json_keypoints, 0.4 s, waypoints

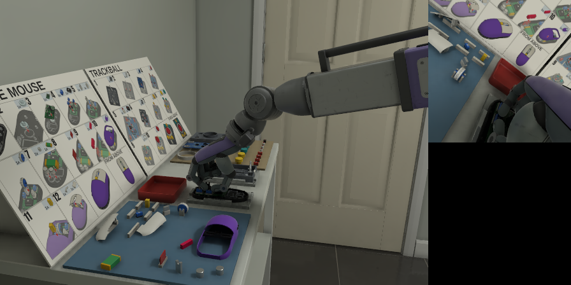R 739 43 18, -2 1 -100, 98 20 -2, 0, tips 18 37 103, 19 58 103, 7 32 70, -8 28 65, -17 31 56. Base. Camera 338 726 371, 48 -83 -29, -87 -50 1
{"arm": {"points": [740.6, 42.4, 137.7, 728.8, 41.0, 17.9, 748.4, 45.0, 17.6], "thumb": [17.8, 36.9, 103.4], "index": [19.4, 57.9, 102.8], "middle": [7.0, 31.8, 70.0], "ring": [-7.9, 28.1, 65.0], "little": [-16.5, 30.5, 56.2]}, "base": [0.0, 0.0, 0.000]}

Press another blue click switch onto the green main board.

{"arm": {"points": [740.1, 41.8, 136.8, 728.7, 40.5, 16.9, 748.3, 44.5, 16.7], "thumb": [17.7, 40.9, 101.7], "index": [20.1, 52.3, 101.2], "middle": [7.0, 31.6, 70.6], "ring": [-8.0, 28.4, 64.2], "little": [-15.8, 30.6, 57.6]}, "base": [-0.2, 0.1, 0.000]}
